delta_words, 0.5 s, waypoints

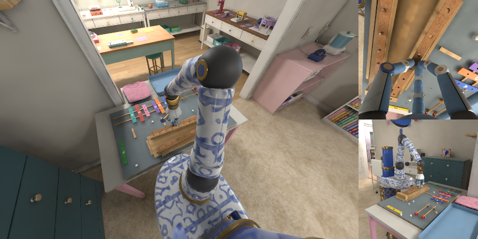R -31 632 450, 1 100 0, -40 1 92, 4, tips 0 -18 146, 7 3 146, -4 3 147. Base. Camera 720, 0 80 60, 100 0 0

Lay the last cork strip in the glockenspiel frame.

R right 1 down 17 near 3 tipright 1 open 1t500513494i483491488m517489488 B500500500
